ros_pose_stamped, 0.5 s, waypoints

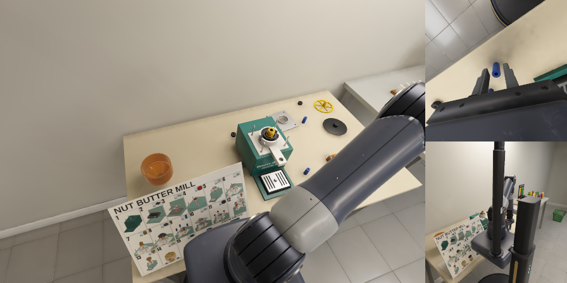R 181 -389 35, 0 0 -100, 26 97 0, 32. Base. Head -17 53. Camera 11 130 850, 58 -18 -79, -30 -96 0
pose: {position: {x: 0.1811, y: -0.3886, z: 0.0346}, orientation: {x: -0.130, y: -0.991, z: -0.001, w: 0.002}}
gripper: {position: 0.0317}
base: {forward: 0.0000, left: 0.0000, turn_left: 0.000}
head: {pan: -0.301, tilt: 0.919}

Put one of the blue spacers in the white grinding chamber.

pose: {position: {x: 0.1810, y: -0.3887, z: 0.0349}, orientation: {x: -0.130, y: -0.992, z: 0.001, w: 0.001}}
gripper: {position: 0.0117}
base: {forward: 0.0000, left: 0.0004, turn_left: 0.000}
